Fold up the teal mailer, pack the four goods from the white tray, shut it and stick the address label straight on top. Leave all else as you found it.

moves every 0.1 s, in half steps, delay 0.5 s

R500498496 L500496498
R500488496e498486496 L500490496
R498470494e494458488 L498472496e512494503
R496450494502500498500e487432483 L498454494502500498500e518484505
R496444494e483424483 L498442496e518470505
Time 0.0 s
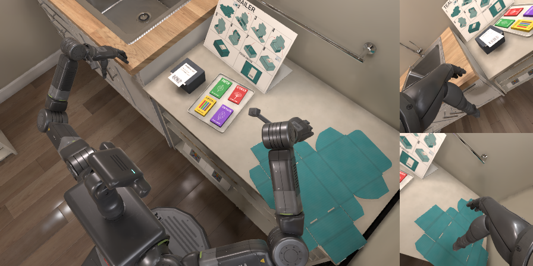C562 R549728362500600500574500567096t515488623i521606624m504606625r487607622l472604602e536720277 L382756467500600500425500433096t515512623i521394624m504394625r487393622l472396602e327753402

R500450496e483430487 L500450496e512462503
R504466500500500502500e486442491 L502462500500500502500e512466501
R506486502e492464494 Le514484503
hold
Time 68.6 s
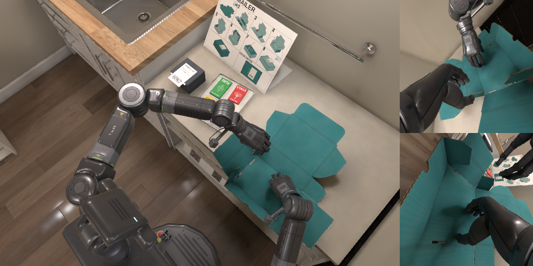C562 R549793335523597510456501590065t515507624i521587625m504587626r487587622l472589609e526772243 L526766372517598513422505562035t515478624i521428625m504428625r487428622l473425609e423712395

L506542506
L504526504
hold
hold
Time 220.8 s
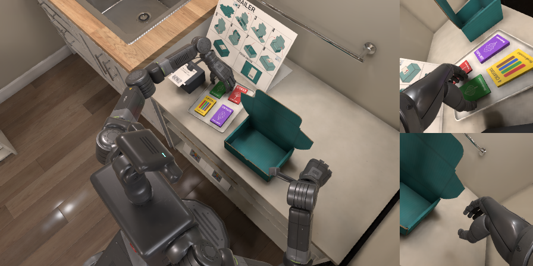C562 R567754339511598514561482577040t515519624i521575626m503574625r487575621l472577609e543764256 L496791460500600500420500560067t515494625i521412626m504412625r487411622l473410609e417741432

Lt500496500i500504500m500505500r500505500l500505500
hold
Lm500505500r500505500l500504500
Lt500496500i500504500m500505500r500505500l500505500
Li500504500m500505500r500505500l500505500
Lt500496500i500504500m500505500r500505500l500505500
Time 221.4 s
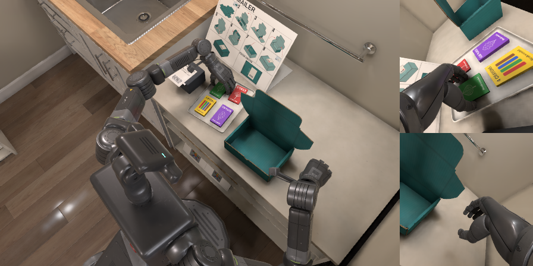C562 R567754339511598514561482577040t515519624i521575626m503574625r487575621l472577609e543764256 L496793460500600500420500561068t515494625i521412626m504411625r487411622l473410609e418742432

L498500498t500501500i500505500m500505500r500505500l500505500
Lm500499500r500500499l500505500
Li500505500r500499500l500505500
Li500505500l500505500
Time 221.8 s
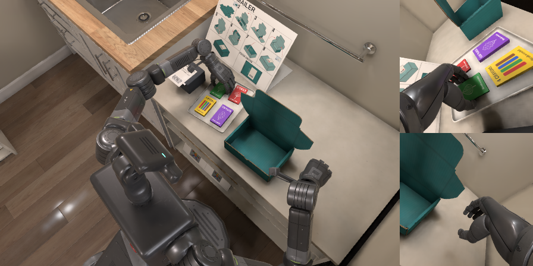C562 R567754339511598514561482577040t515519624i521575626m503574625r487575621l472577609e543764256 L496793460500600500420500560058t515490625i521416626m504417625r487419622l473418609e418742432

Li500501500m499500500l500501500
Lt500494500i500503500m500502500r500501500l500496500
Lt501488499i500505499m500504499r500502500
Lt501484499i500508499
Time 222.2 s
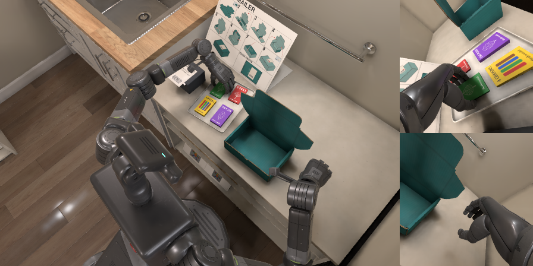C562 R567754339511598514561482577040t515519624i521575626m503574625r487575621l472577609e543764256 L496793460500600500420500561057t515491625i521419626m504420625r487422622l473424609e418742432

Lt501486499m500504500r500502500
Lt501485499i499511499m500506500r500503499l500502500
hold
hold
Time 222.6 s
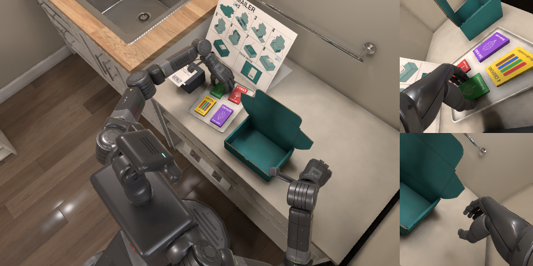C562 R567754339511598514561482577040t515519624i521575626m503574625r487575621l472577609e543764256 L496793460500600500420500560055t515489625i521420626m504419625r487421622l473424609e417742432

L498478500i500510499
L496458494
L488438464498500502500
L477436431494496506500e440480511
L472434407494482508500
L474436401494466508500
L482438397494454506500
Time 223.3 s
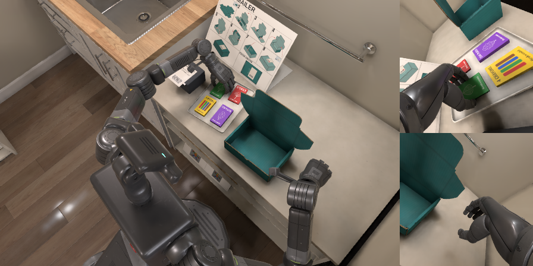C562 R567754339511598514561482577040t515519624i521575626m503574625r487575621l472577609e543764256 L496791460500600500420500561053t515489625i521421626m504421626r487423621l473425609e417741432

L490440396496448506500
L498440394496446508500
L506444396498446508500
L516448393498448506500
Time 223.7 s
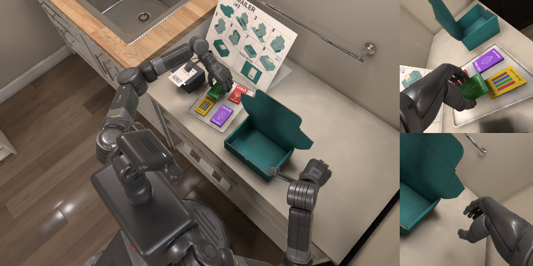C562 R567754339511598514561482577040t515519624i521575626m503574625r487575621l472577609e543764256 L492781450497600498418498557053t515489625i521421626m504421626r487423621l473425609e407738434

L526454395500448506500
L540462394500448506500
L554470398502446506500
L564486405504446504500
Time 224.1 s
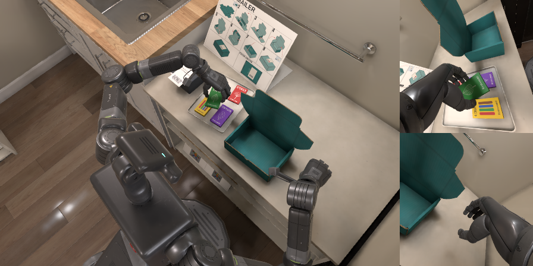C562 R567754339511598514561482577040t515519624i521575626m503574625r487575621l472577609e543764256 L490770431493600495404495529053t515489625i521421626m504421626r487423621l473425609e395734434

L574498411506446502500t500485498m500504499r500501500e640498486
L579514421506446500500
L583528428508446500500
L581546439508446498500
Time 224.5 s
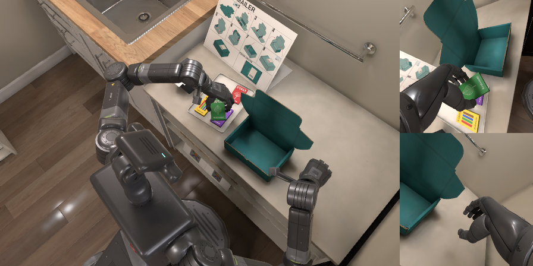C562 R567754339511598514561482577040t515519624i521575626m503574625r487575621l472577609e543764256 L495761409491599493401490490053t515489625i521421626m504421626r487424621l473425609e407732435

L580560447508448498500
L572576457506458496500
L565586463506472494500
L551596472508486492500e540544456
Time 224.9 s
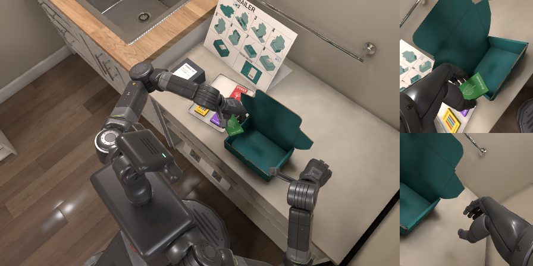C562 R567754339511598514561482577040t515519624i521575626m503574625r487575621l472577609e543764256 L507761394492599493409490460053t515489625i521421626m504421626r487424621l473425609e427732432

L539598478508496492500e523542465
L522582489e507536478
L506556496e497526488
L498526502
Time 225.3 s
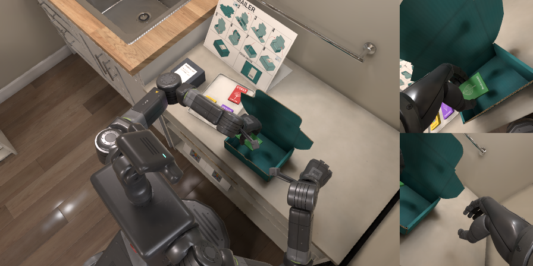C562 R567754339511598514561482577040t515519624i521575626m503574625r487575621l472577609e543764256 L523771383495600496427493432053t515489624i521421626m504420626r487424621l473425609e450737421

hold
hold
hold
Lt500492499i500505499m500502499
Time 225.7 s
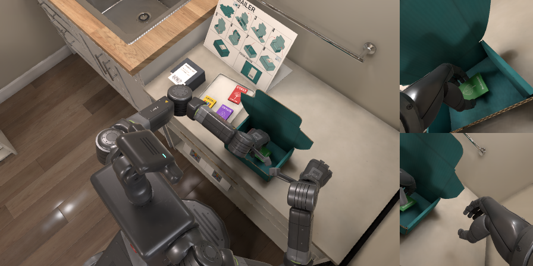C562 R567754339511598514561482577040t515519624i521575626m503574625r487575621l472577609e543764256 L532789379499600500431499428053t515489624i521421626m504420626r487424621l473425609e455745414

L496500500t499500500i500499500m500501500
Lt500501500m500499500r500499500l500499500
Lt500501500i500498500m500498500r500498500l500498500
Lt500502500i500498500m500497500r500497500l500497500
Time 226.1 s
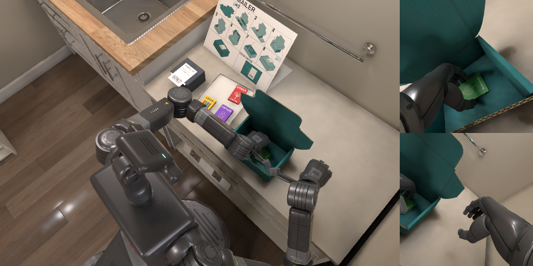C562 R567754339511598514561482577040t515519624i521575626m503574625r487575621l472577609e543764256 L532792379500600500431500428053t515489624i521421626m504420626r487424621l473425609e455747413

Lt500503500i500497500m500497500r500496500l500496500
Lt500506500i500492500m500492500r500489501l500488500
Lt500504500m500491500r500488501
Lm500492500r500492501
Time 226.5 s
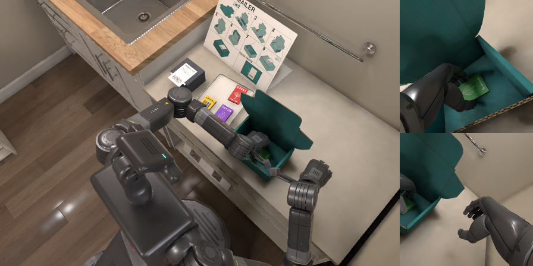C562 R567754339511598514561482577040t515519624i521575626m503574625r487575621l472577609e543764256 L532792379500600500431500428056t514491624i521420626m504419626r487424620l473425609e455747413

Ll501498499
L498498500500498500500t501500500l500498499
hold
L498488500t500499500l500500501
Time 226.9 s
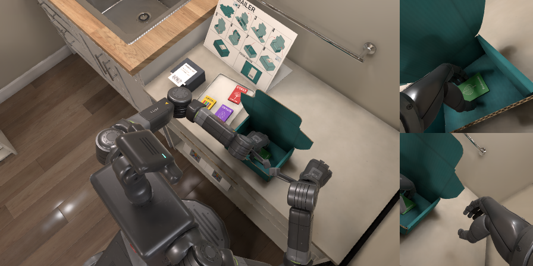C562 R567754339511598514561482577040t515519624i521575626m503574625r487575621l472577609e543764256 L532793379500600500431500428063t514494624i521415626m504416625r487418621l472417610e455747413

L498470502m501500500
L490440506500504496500m500502500
L473412515500508492500l500499500
L453396526502522490500m500502500e450452554
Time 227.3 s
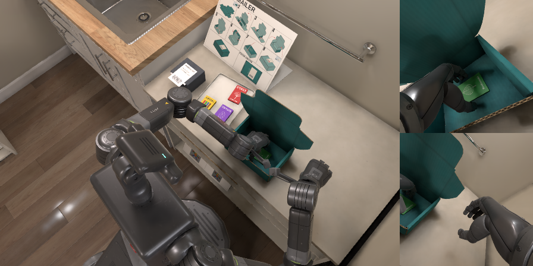C562 R567754339511598514561482577040t515519624i521575626m503574625r487575621l472577609e543764256 L532793379500600500431500428071t515496624i521411626m504409625r487410622l473410609e455747413

L441392530504544490500m500501500e423444569
L429402531504562492500e395444572
L415414532504568494500e371450569
L404436538504570496500
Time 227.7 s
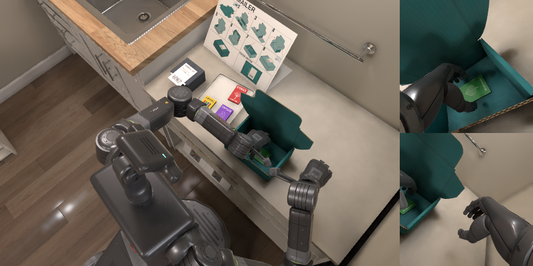C562 R567754339511598514561482577040t515519624i521575626m503574625r487575621l472577609e543764256 L531786379501600500430501428070t515496624i521411626m504409625r487410622l473410609e453744416

L394464547506572498500
L398498558506572502500
L411528572504572504500
L436546585502570506500
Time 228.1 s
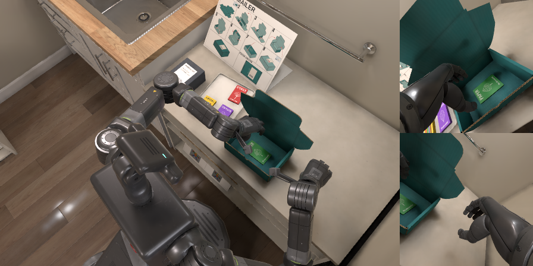C562 R567754339511598514561482577040t515519624i521575626m503574625r487575621l472577609e543764256 L522769384507600501416506447070t515495624i521411626m504410625r487410622l472409609e442736426

L460554594502568508500
L480552601502566508500
L497548608500568510500
L504536596500562508500
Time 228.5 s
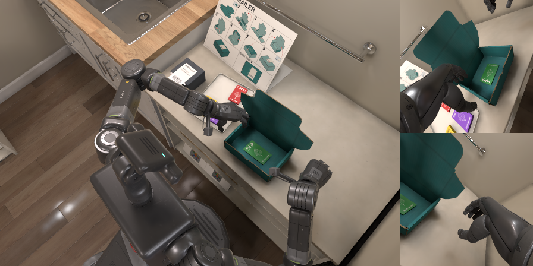C562 R567754339511598514561482577040t515519624i521575626m503574625r487575621l472577609e543764256 L503761393508600502401509491070t515495624i521411626m504410625r487410622l473409609e411729435

L504520556500540504500
hold
L498498500
hold
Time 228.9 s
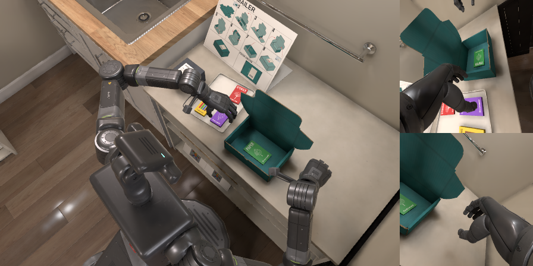C562 R567754339511598514561482577040t515519624i521575626m503574625r487575621l472577609e543764256 L494770410504600501406503535070t515495624i521411626m504410625r487410622l473409609e395729435

L500500498
L500518502500502500500
L500540504500504500500
L498556506
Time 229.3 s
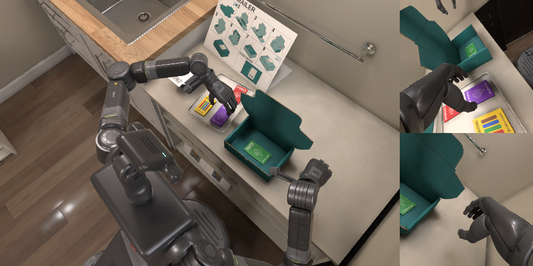C562 R567754339511598514561482577040t515519624i521575626m503574625r487575621l472577609e543764256 L495775423500600499420500560070t515495624i521411626m504410625r487410622l473409609e400732435

L498558504500504500500e502518496
L498550500e504512498
L498540498
L500530498
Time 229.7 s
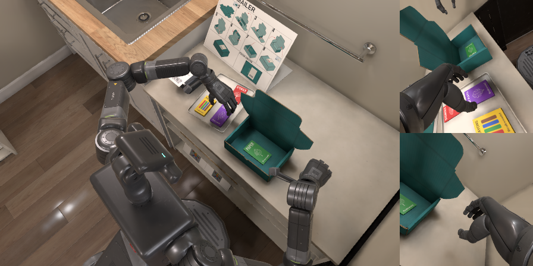C562 R567754339511598514561482577040t515519624i521575626m503574625r487575621l472577609e543764256 L495776423500600500420500560070t515495624i521411626m504410625r487410622l473409609e400732435

L500526500
L500516498
L498508498
hold
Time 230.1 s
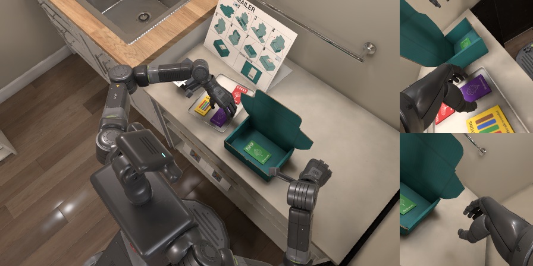C562 R567754339511598514561482577040t515519624i521575626m503574625r487575621l472577609e543764256 L495788424500600500422500562070t515495624i521411626m504410625r487410622l473409609e401736434

hold
Lt500495500i500504500m500505500r500504500l500504501
Ll500505501
Lt500495500i500504500m500505500r500504500l500504500
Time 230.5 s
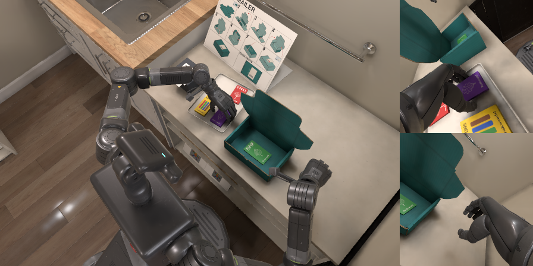C562 R567754339511598514561482577040t515519624i521575626m503574625r487575621l472577609e543764256 L495793424500600499422500562070t515495624i521411626m504411625r487410622l473409609e402737434

Lt500495500i500504500m500505500r500505500l500504500
Lt500495500i500505500m500505500r500505500l500503500
Lt500496500i500505500m500505500r500505500l500504500
Lt500501500i499500500m500505500r500505500
Lt500498500i500501500m500500501l500503500
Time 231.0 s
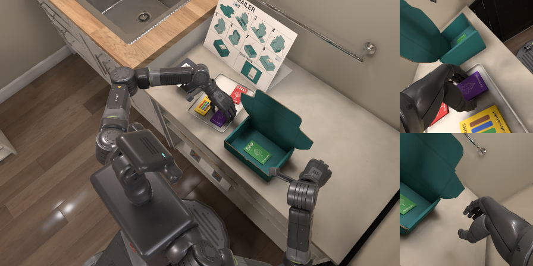C562 R567754339511598514561482577040t515519624i521575626m503574625r487575621l472577609e543764256 L495793424500600500422501562063t515492624i521414626m504414625r487413622l473413610e401737434

Lt500492500i500503500m500499500r500501500
Lt500485499i500506500m500501500r500501499
Lt500483498i500507499m500502499
Li500508499m500504499
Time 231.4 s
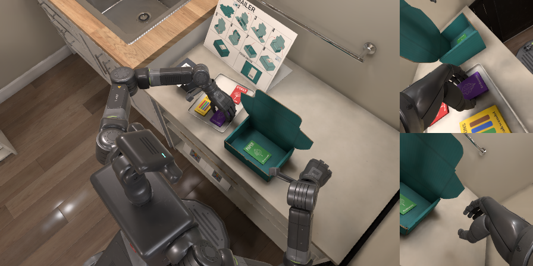C562 R567754339511598514561482577040t515519624i521575626m503574625r487575621l472577609e543764256 L495793424500600500422501562056t515488624i521418626m504418625r487418622l473418610e401737434

Li500509499m500505499l500502500
hold
hold
L500478498
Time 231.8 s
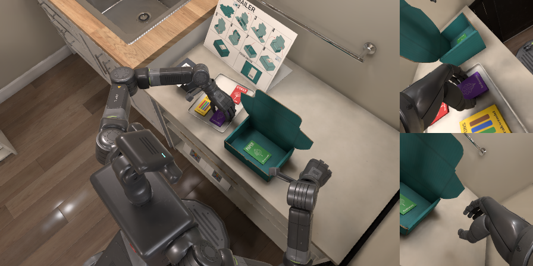C562 R567754339511598514561482577040t515519624i521575626m503574625r487575621l472577609e543764256 L495793424500600500422500562053t515487624i521418625m504418625r487419621l473421610e401737434

L498454492500496500500
L491428466500480500500
L483420433498462500500
L492420412498446500500
L512426405496436500500
L538436406496432502500
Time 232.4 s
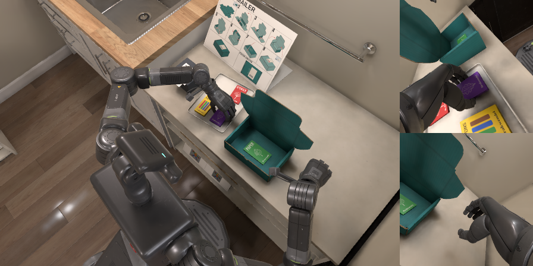C562 R567754339511598514561482577040t515519624i521575626m503574625r487575621l472577609e543764256 L495791424500600500422500562053t515487624i521419625m504419625r487419621l473423610e402737434

L556446408496432502500
L574460411498430502500
L587472416498428500500e652502490
L597490422500426500500e671504473
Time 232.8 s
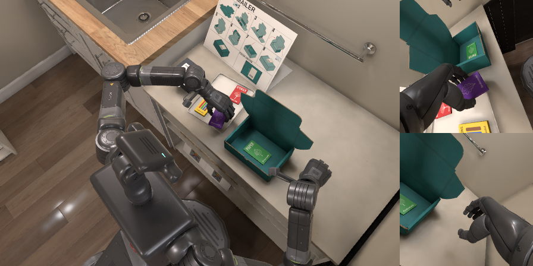C562 R566754339511598514561482577040t515519624i521575626m503574625r487575621l472577609e543764256 L493777412500600499408500540053t515487624i521419625m504419625r487419621l473423610e395731434

L601506428502426500500e676510453
L597534438502428502500e665524435
L592558450502428502500e647534422
L571588469502438502500e605548428
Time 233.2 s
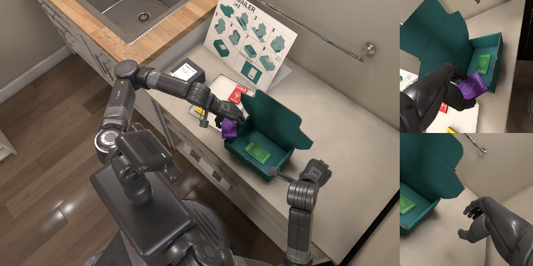C562 R567754339511598514561482577040t515519624i521575626m503574625r487575621l472577609e543764256 L504768395499600498400499496053t515487624i521419625m504419625r487419621l473423610e409730435

L547604484504450500500e567556437
L522594497504470500500e530550461
L506566502502486500500e509534480
L498534502
